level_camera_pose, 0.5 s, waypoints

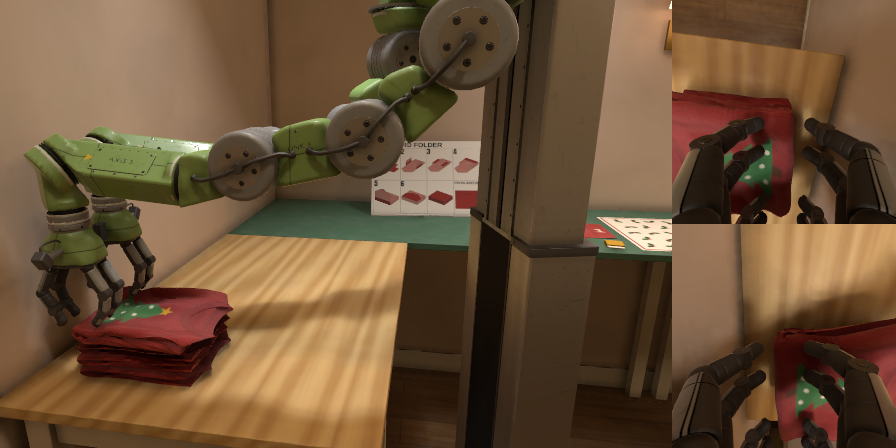R -413 361 860, 1 100 0, 100 -1 -8, 44, tips 19 -30 147, 18 30 146, -18 31 147, -18 -30 146. L -423 362 740, 1 100 0, -100 1 8, 44, tips 19 30 146, 18 -30 146, -18 -31 146, -18 30 146. Base. Camera 467, 0 27 96, 100 1 0
R397590465501600500600499492044t500500500i500500500m500500500r500500500 L394591435501600500400501508044t500500500i500500500m500500500r500500500 B500500500

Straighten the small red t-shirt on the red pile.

R396579465492600501599508492044 L394579435491600501401491508044i500499500
